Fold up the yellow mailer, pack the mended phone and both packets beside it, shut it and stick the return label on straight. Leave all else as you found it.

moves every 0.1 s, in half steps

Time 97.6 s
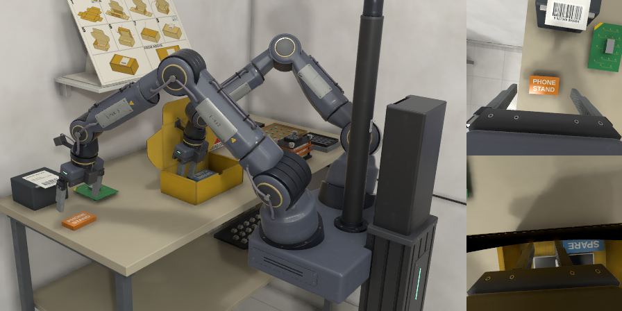C520 R464679672480597516562500578040e539579680 L396672610479597516558500581110e471572578

hold
L503498500
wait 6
L503496502
hold
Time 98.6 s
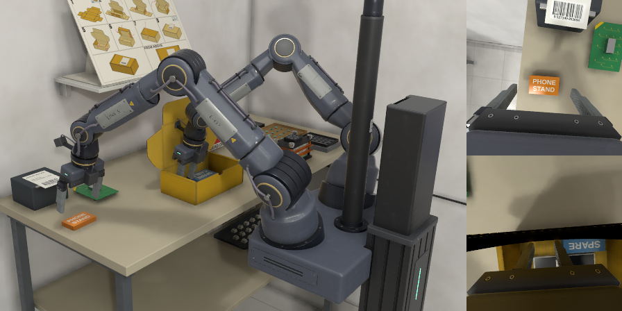C520 R464679672480597516562500578040e539579680 L396672610479596516558500581110e471572578

hold
hold
R502512504500502500500 L502510501500500500484
R501524506 L502524501
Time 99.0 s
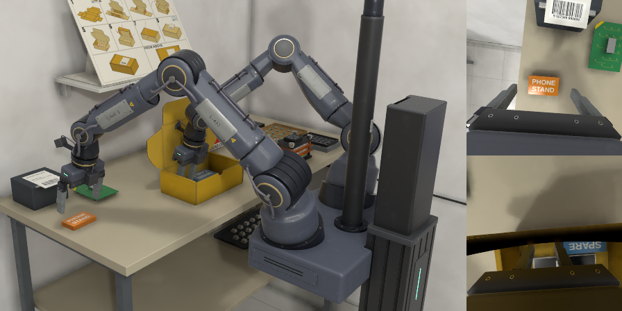C520 R464681672480597516563500578040e539580680 L396673610479597515558500581110e471573578

R502526507 L499538502
R505520506500500503500 L502542501
R508510509 L502540501
R513502512 L503532500
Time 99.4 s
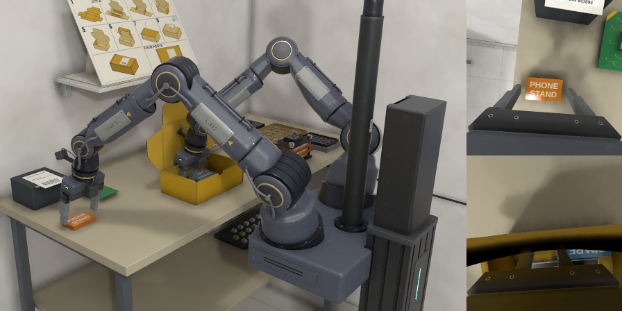C520 R465685674479596517563500578040e538581680 L396682610479597515558500581094e467577580

R514498515 L503524500
R515498514 L504514501500498500481
R512500511 L503508502
R508500506 L502500501
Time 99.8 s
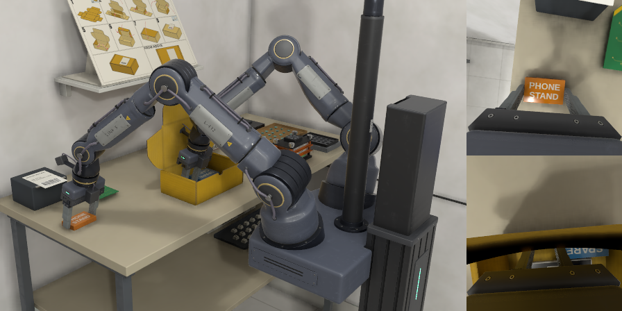C520 R467685676479596516563500578040e539580682 L396685610479597515557500582079e466579581

hold
R502498501
L503500500500500500495
hold
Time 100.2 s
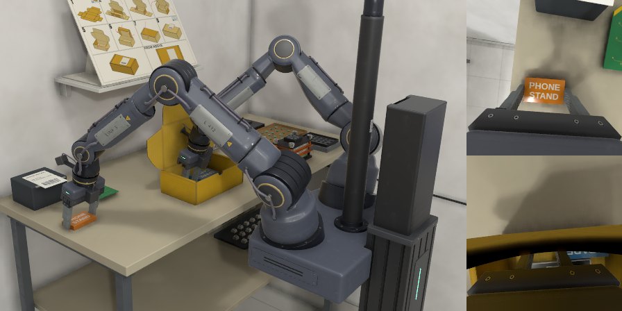C520 R467685677479596517563500578040e540580682 L396685610479597515558500582079e466579581

R503494500 L503496500
R502474494 L503478500
R501448488 L503452500
R504418488 L503422500
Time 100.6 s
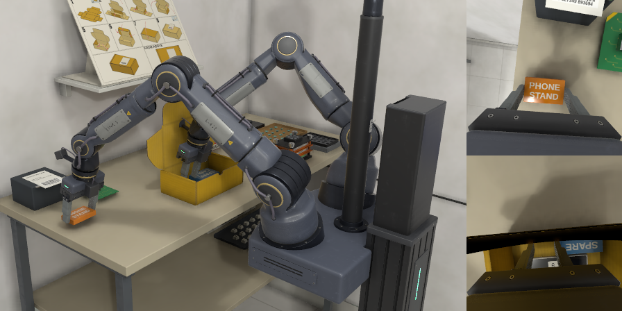C520 R467678675479596517563500578040e542578681 L396679610479597515558499582079e468577580

R511404496 L504406501
R533416523e556466515 L520406510500502500500
R556440552 L539418522
R574468578 L567450538
